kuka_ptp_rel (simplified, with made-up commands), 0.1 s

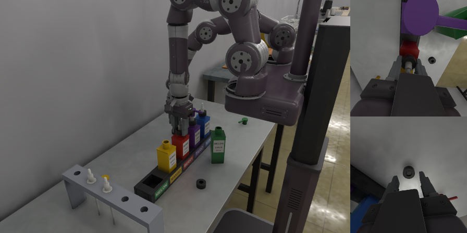R joints -25 63 33 57 0 26 -35, 463 1 55, 0 0 -100, 87 -50 0, 56. L joints 2 15 56 109 -73 1 -23, 301 199 167, 0 1 -100, -100 7 0, 37. Torso joints 847. Base. Camera -181 928 688, 50 -73 -46, -83 -56 -3

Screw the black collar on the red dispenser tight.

R: PTP_REL {A1 -0.02, A2 -3.42, A3 0.76, A4 2.38, A5 -0.02, A6 0.25, A7 0.03}
L: PTP_REL {A1 -0.20, A2 1.22, A3 -7.31, A4 6.31, A5 7.09, A6 0.18, A7 -17.29}
L: GRIP(27.1)
SET_torso({t1 -16.1})
